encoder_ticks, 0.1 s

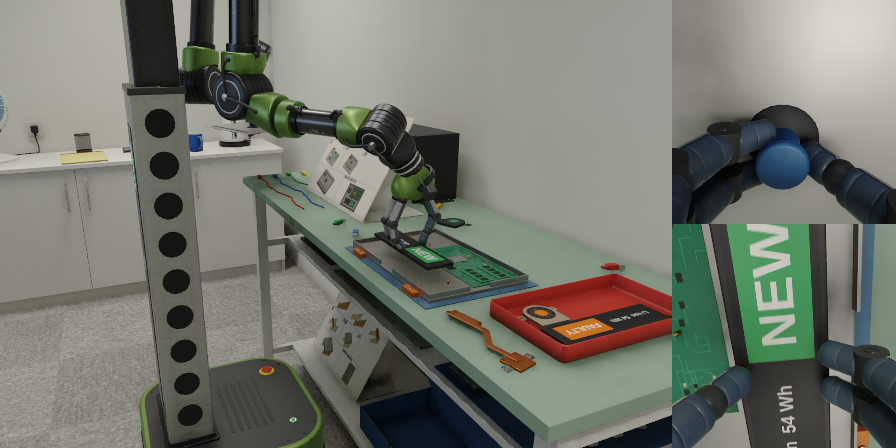R joints 56 -13 101 35 -67 116, 313 -462 65, 0 0 -100, -100 0 0, 39, tips 0 -28 145, 12 28 147, -12 28 147. L joints 48 -20 131 -28 -82 -136, 235 467 213, 0 0 -100, -8 100 0, 12, tips 0 16 144, 12 -13 146, -12 -12 145. Torso joints 773. Base. Camera -229 -1369 423, 37 88 -30, 92 -39 -1
2685,1898,3193,2448,1286,3368,39,0,-28,145,12,28,147,-12,28,147,2590,1815,3541,1725,1113,499,12,0,16,144,12,-13,146,-12,-12,145,773,0,0,2048

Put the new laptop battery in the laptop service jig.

2693,1899,3163,2455,1303,3341,24,0,2,133,12,5,139,-12,5,139,2590,1815,3542,1725,1112,498,0,0,2,139,12,0,140,-12,1,139,774,0,0,2048
